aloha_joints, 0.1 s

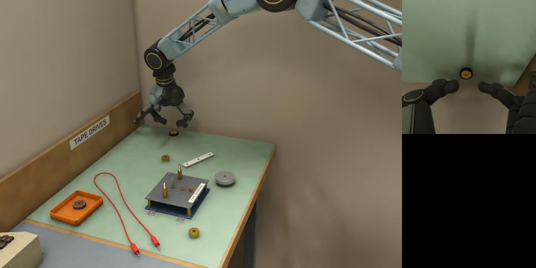R joints 21 63 2 61 -20 51 -8, 889 -366 41, 3 -25 -97, 100 0 3, 37, tips 0 -32 158, 30 124 157, 0 29 160, -30 122 159. Torso joints 550. Camera 361 792 610, 31 -85 -43, -94 -33 -2
[0.367, 1.098, 0.042, 1.061, -0.343, 0.889, -0.144, 0.24, 0.000, -0.032, 0.158, 0.030, 0.124, 0.157, 0.000, 0.029, 0.160, -0.030, 0.122, 0.159, 0.550]

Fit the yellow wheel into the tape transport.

[0.366, 1.101, 0.041, 1.066, -0.343, 0.881, -0.141, 0.24, 0.000, -0.032, 0.158, 0.030, 0.124, 0.157, 0.000, 0.029, 0.160, -0.030, 0.126, 0.156, 0.549]
